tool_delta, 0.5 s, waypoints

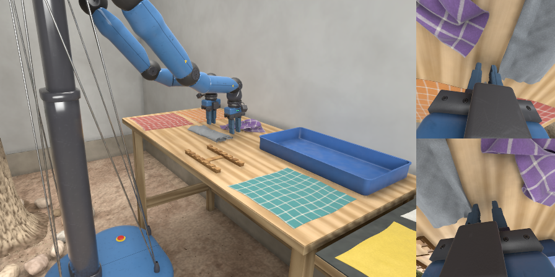R 139 449 1440, 6 100 3, 80 -7 60, 29. L 23 449 1596, 3 100 1, -80 3 -60, 20. Base. Camera 478, 0 32 95, 100 -1 0

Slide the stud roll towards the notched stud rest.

R500491469503501500504 L500510468498499500513 B500500500
